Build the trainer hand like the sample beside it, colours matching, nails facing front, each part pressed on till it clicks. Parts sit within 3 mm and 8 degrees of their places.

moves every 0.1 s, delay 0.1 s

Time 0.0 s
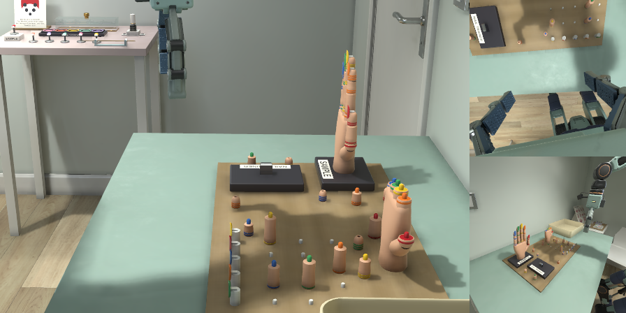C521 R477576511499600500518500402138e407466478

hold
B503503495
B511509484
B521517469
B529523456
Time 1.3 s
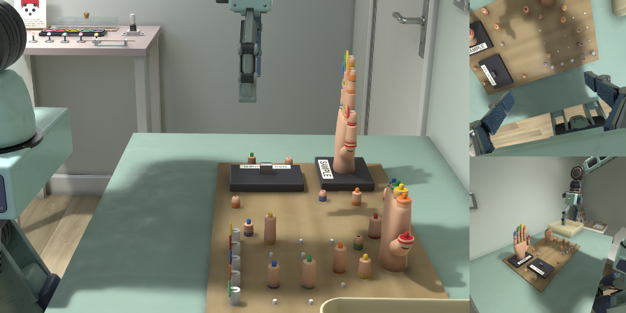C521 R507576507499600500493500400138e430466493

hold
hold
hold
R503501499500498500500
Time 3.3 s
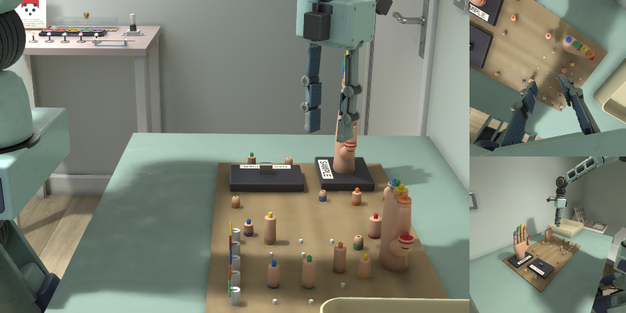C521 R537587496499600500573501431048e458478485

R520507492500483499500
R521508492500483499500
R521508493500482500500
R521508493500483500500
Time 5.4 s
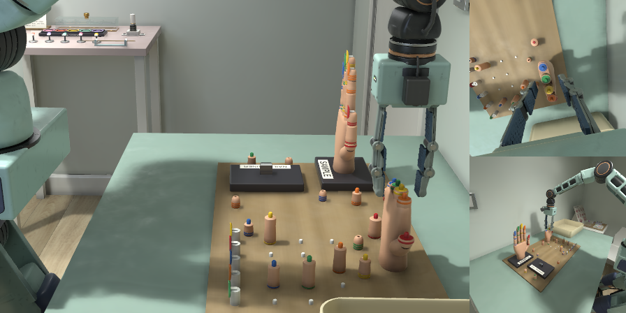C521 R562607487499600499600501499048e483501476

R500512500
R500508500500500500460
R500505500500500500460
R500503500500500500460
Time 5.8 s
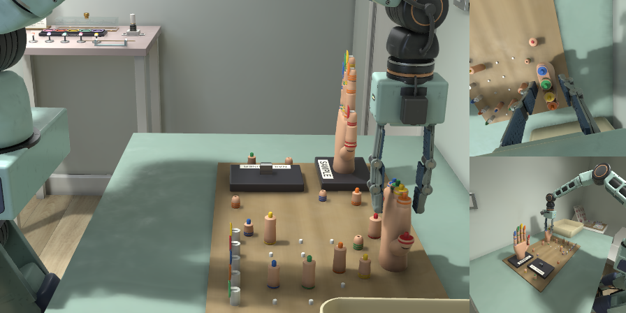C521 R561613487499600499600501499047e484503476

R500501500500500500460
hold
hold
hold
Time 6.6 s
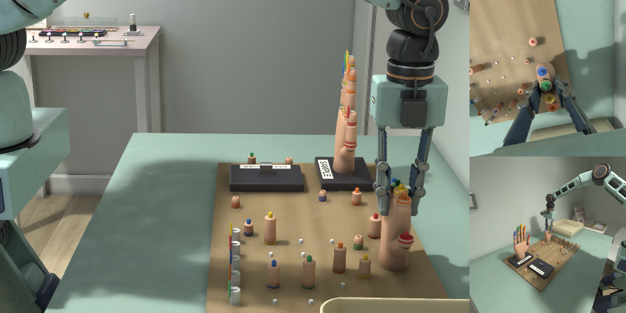C521 R562613487499600499600501499029e484503476

R496476506500503500500
R492480514500508500500
R486486522500513500500
R483490529500516500500
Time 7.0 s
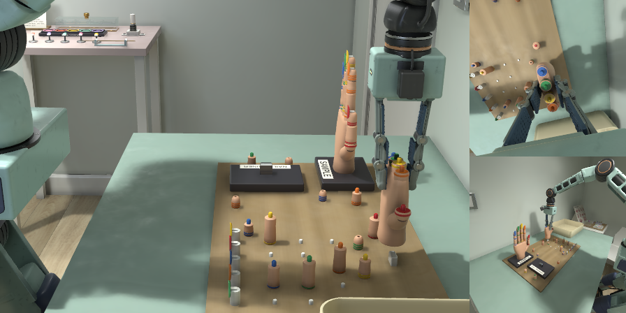C521 R560603490499600500600501493029e481498478

R481492532500518501500
R481493532500519501500
R481495532500518501500
R481496532500518500500
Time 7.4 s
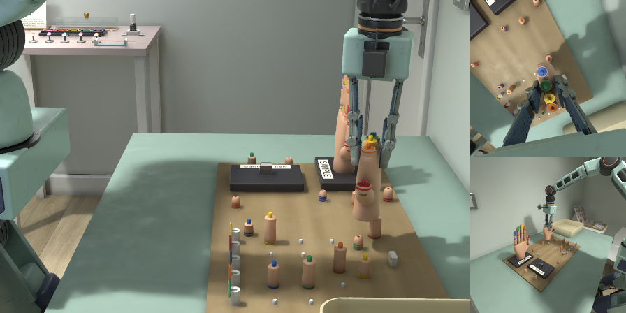C521 R553600502499600499596501470029e476491486

R481497533500519500500
R481497532500519501500
R481497532500518501500
R482498532500518500500
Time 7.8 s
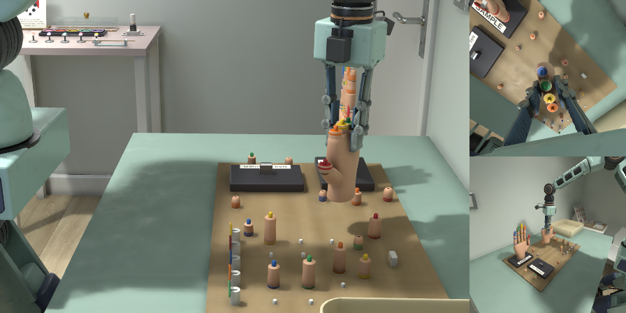C521 R544598518499600499581501442029e471487494

R481498533500518500500
R481499532501519500500
R481499532501519500500
R481499532500518500500
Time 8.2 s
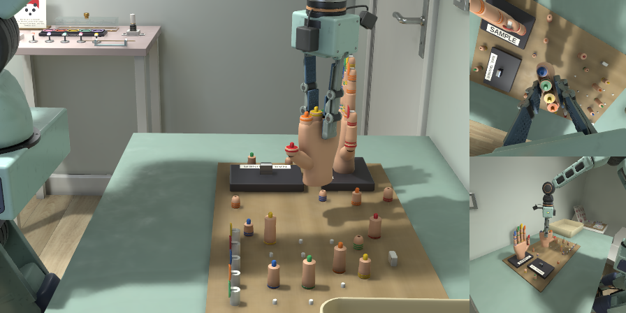C521 R536598532499600500562500422029e467484501

R481499532500518501500
R481500532500518501500
R481501532500519500500
R481501532500519500500
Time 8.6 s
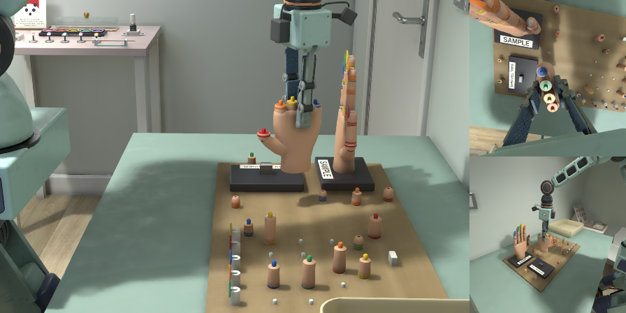C521 R528598546498600500538500408029e463482509

R481501532500518500500
R483502529501516500500
R485502525501514500500
R489502519500511500500
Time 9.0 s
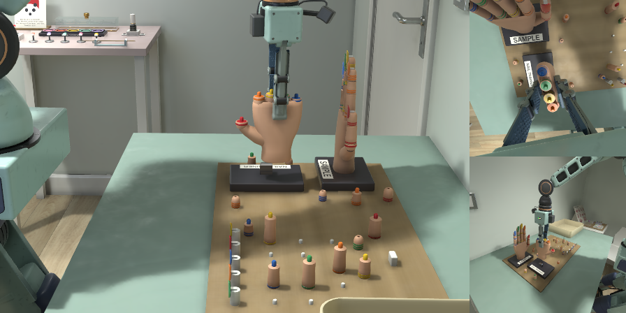C521 R520598560499600500512500401029e460482516

R493503513500507500500
R497502506500504500500
hold
R500499500
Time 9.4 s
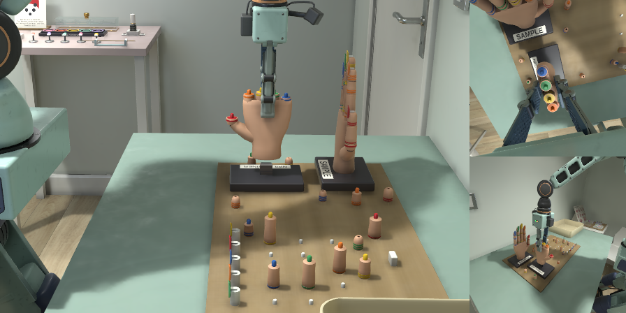C521 R517600566499600500500500400029e459483520

hold
R500500500
R500505500
R500510500
R500510500
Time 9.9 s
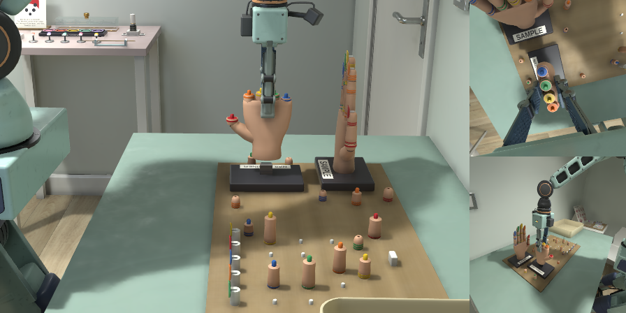C521 R517600566499600500499500400029e459483520

R500507500500499500500
R500506500
R500506500
hold
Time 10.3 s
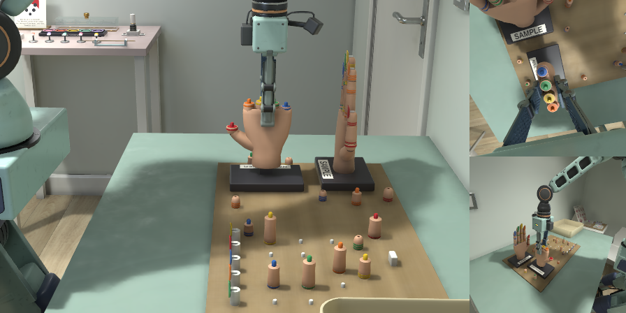C521 R517604566499600500500500400029e461484521

R500500500
hold
hold
R500509500
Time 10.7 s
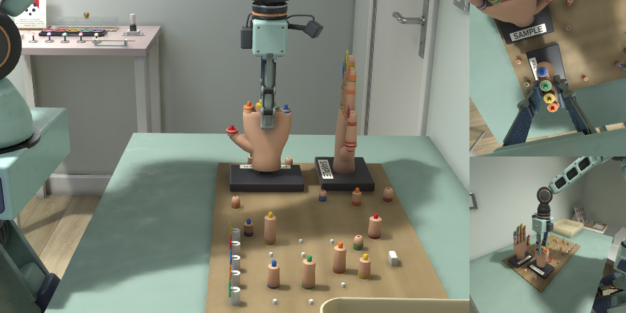C521 R517605566499600500500500400029e461485521

R500517500
R500519500
R501518500
R501519500
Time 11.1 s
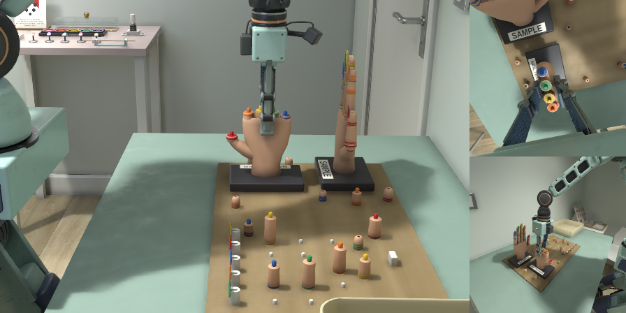C521 R517608566499600500500500400029e462486522

hold
R501513500
R501507500
R501502500
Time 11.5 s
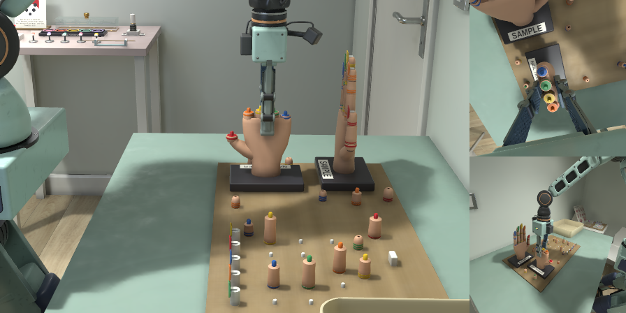C521 R517608566499600500500500400029e462486522

R501498500
hold
R501497500
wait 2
R501499500
R501500500500500500515
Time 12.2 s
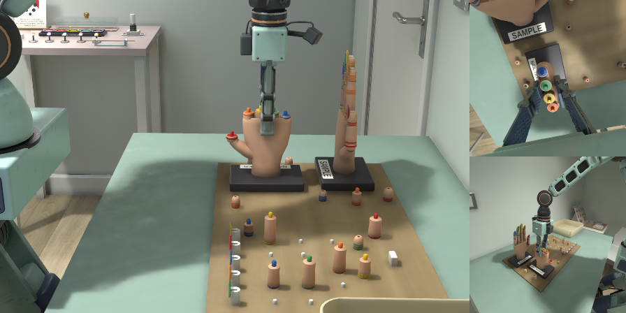C521 R517608566499600500500500400029e462486522

hold
hold
R499501500
R499500500
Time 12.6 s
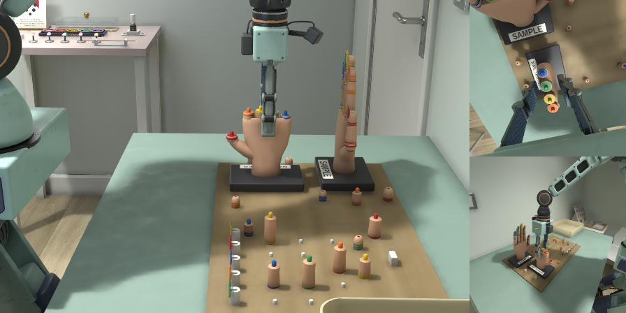C521 R517608566499600500500500400044e462486522

R499493500500500501500
R500485500
R500475500
R500469500
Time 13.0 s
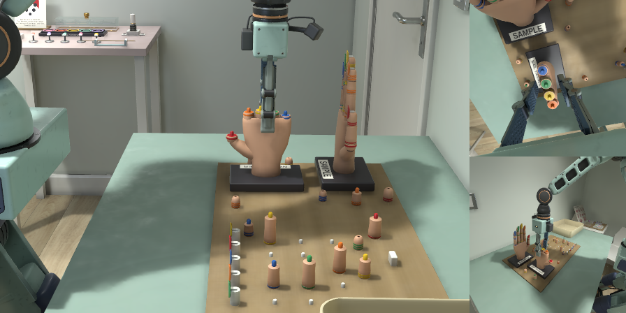C521 R517605566499600500500500400044e461485521

R502470498
R505477494500500500490
R511489485
R518499476
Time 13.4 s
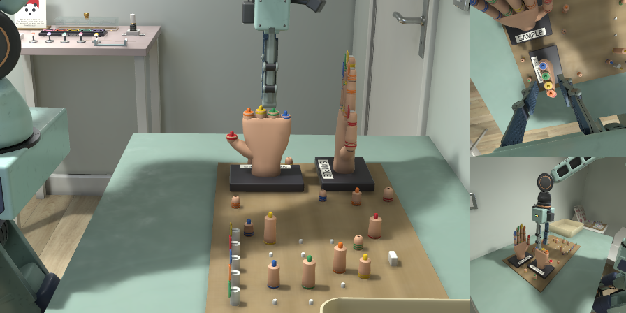C521 R518593565499600500500500400042e457481518

R525508468
R528513464
R529517462
R529519461
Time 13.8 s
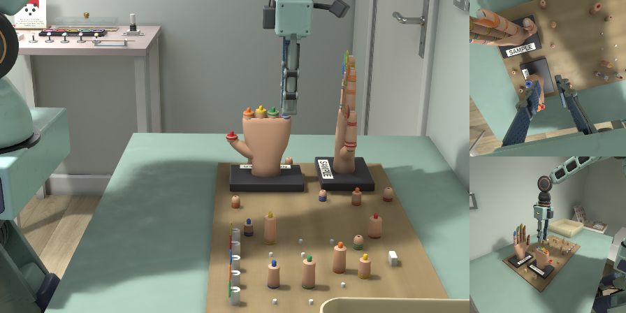C521 R526594554498600500500500400034e462482513

R529520462
R529520463
R529521463
R528522463
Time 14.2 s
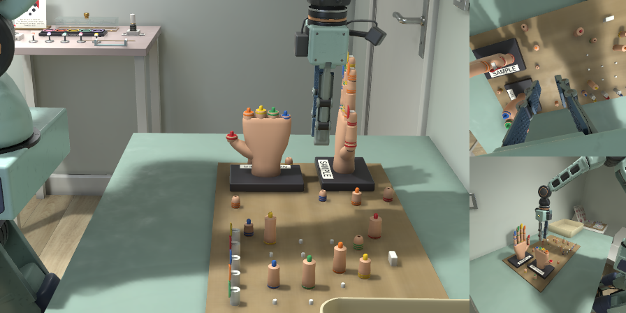C521 R540604535498600500500500400034e471488508

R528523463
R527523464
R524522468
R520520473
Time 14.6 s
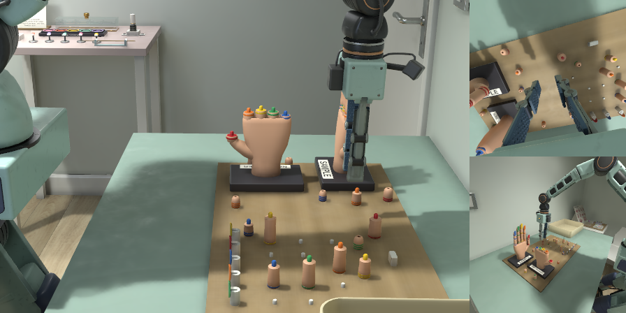C521 R550612521498600500500500400034e480497502

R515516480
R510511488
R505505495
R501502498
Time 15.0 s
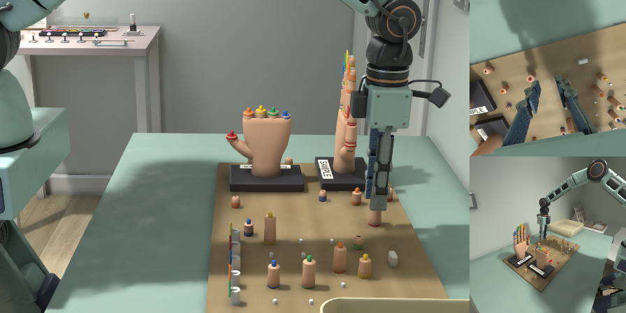C521 R558620510498600500500500400034e486504498

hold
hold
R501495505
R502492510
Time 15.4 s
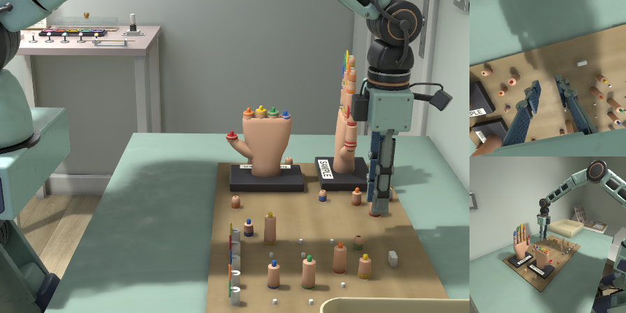C521 R559621509498600500500500400034e486504498

R503492520
R505496529
R506501533
R506504530
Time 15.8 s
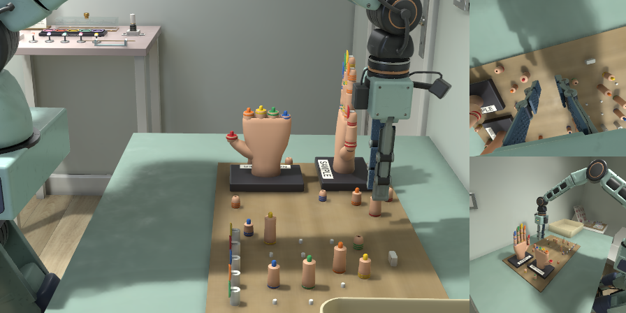C521 R560618517499600500500500400034e486505502

R504507523500500499500
R502507515
R501505507
hold
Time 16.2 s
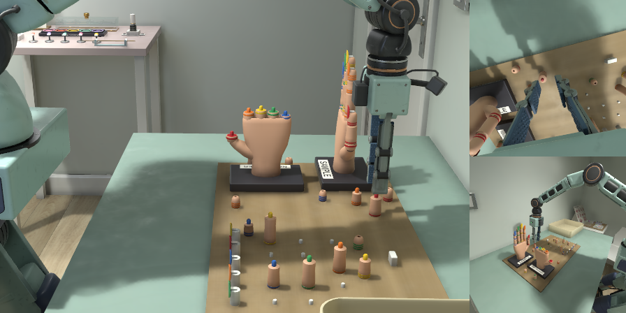C521 R562621528499600500500500400034e488509508

hold
hold
R501499504
R502500507
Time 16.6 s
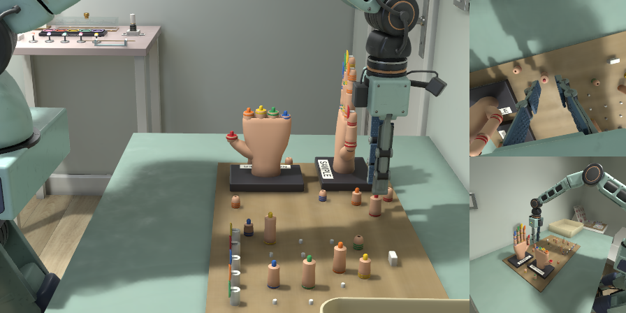C521 R562621528499600500500500400034e488509508

R501504506
R500509502
R500515500
R500519500
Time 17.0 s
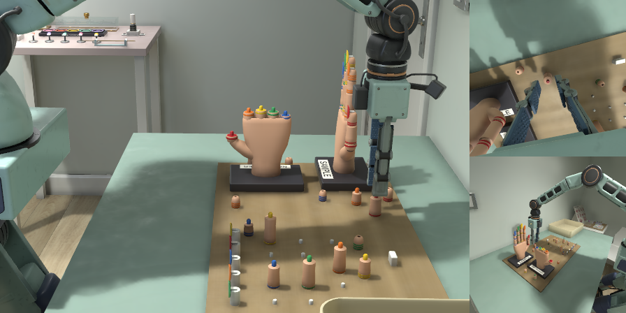C521 R563624530499600500500500400034e489511509

R500520500
R500517500
R500512500
R500508500500500500466
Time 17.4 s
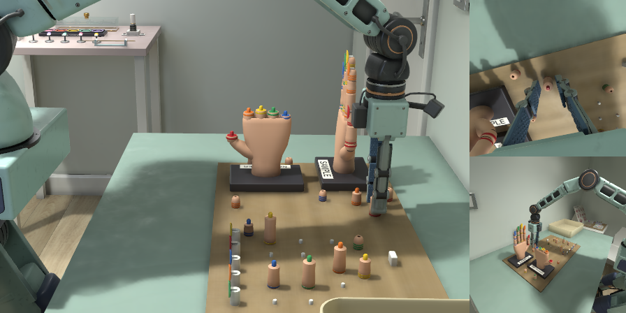C521 R563632530499600500500500400034e491515509

R500505500
hold
R500501500
hold
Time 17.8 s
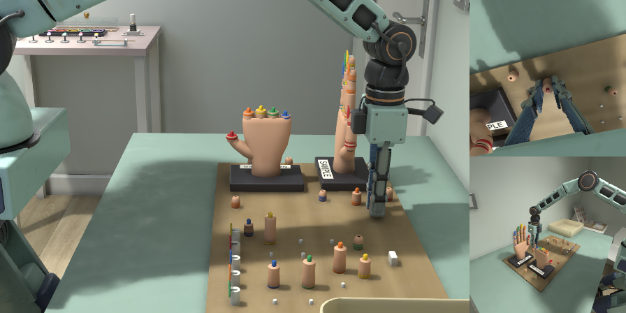C521 R563633530499600500500500400019e492517510

hold
hold
hold
R500493500
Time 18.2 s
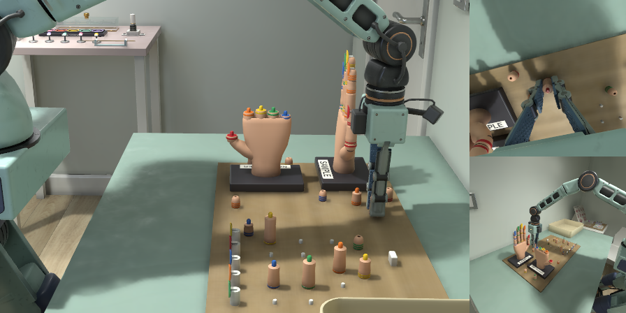C521 R563633530499600500500500400019e492517510

R498485501
R492475504
R485470508
R477466513
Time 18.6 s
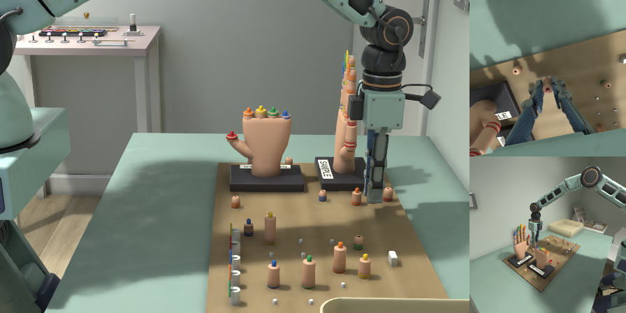C521 R561626531500600500500500400019e489512509

R470466517
R466468520
R463469521e473470503
R462472521e473473502
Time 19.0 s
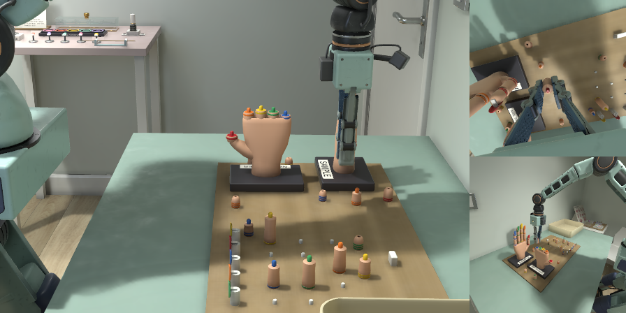C521 R547611539500600500500500400019e479497512

R462474521e473475503
R461476522
R461478522
R460480523
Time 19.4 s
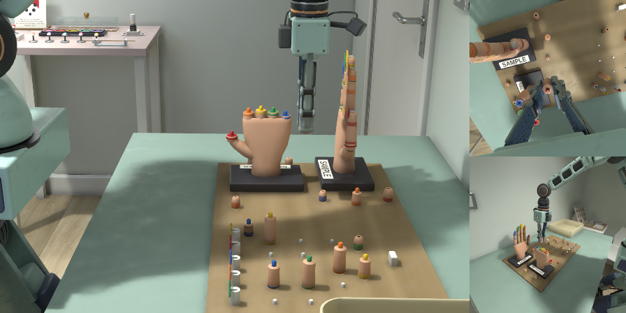C521 R531600549500600500500500400019e466485513

R458482524
R457485524
R458488524
R462496522
